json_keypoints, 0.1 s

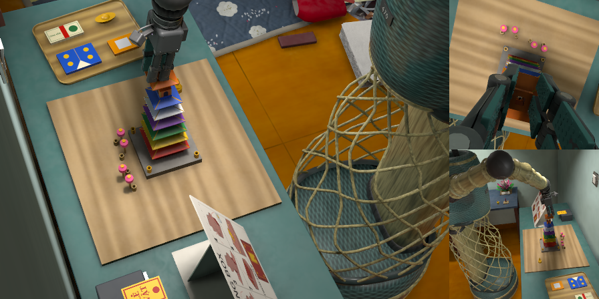R 685 -68 345, 18 4 -98, 17 -99 -1, 24. Camera 821 884 1478, -18 -52 -83, -97 22 7
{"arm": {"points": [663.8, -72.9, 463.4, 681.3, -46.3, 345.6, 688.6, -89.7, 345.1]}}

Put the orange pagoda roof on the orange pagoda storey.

{"arm": {"points": [659.7, -75.1, 454.1, 677.2, -49.3, 336.3, 684.3, -91.2, 335.8]}}
